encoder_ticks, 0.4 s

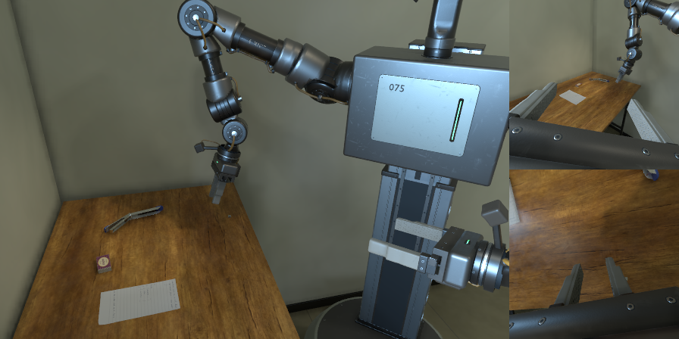R joints -39 128 -35 142 2 -41 -19, 284 -502 113, 31 -18 -94, -67 -74 -8, 36. L joints 54 29 -37 94 -60 30 -138, 536 43 328, -12 -99 -7, -97 13 -20, 110. Torso joints 710. Camera 1093 123 698, -77 -46 -44, -52 86 0
1607,3507,1652,3665,2076,1583,1831,36,2664,2383,1632,3112,1365,2395,475,110,710

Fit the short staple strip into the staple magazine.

1515,3441,1635,3653,2072,1578,1847,36,2663,2383,1633,3115,1366,2394,474,110,711
